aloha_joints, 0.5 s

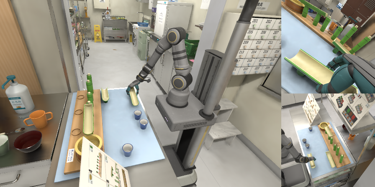R joints 52 13 -3 139 76 37 -118, 322 -180 58, 2 17 -99, 100 -3 1, 41, tips 13 12 105, 18 66 105, 3 65 105. Torso joints 579. Base. Camera 534 706 651, -25 -81 -54, -97 25 6
[0.906, 0.234, -0.061, 2.418, 1.332, 0.646, -2.051, 0.51, 0.013, 0.012, 0.105, 0.018, 0.066, 0.105, 0.003, 0.065, 0.105, 0.579, 0.000, 0.000, 0.000]

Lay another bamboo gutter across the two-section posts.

[0.759, 0.155, 0.007, 2.299, 1.171, 0.588, -1.656, 0.30, 0.014, 0.026, 0.103, 0.018, 0.057, 0.104, 0.003, 0.060, 0.104, 0.580, 0.000, 0.000, 0.000]
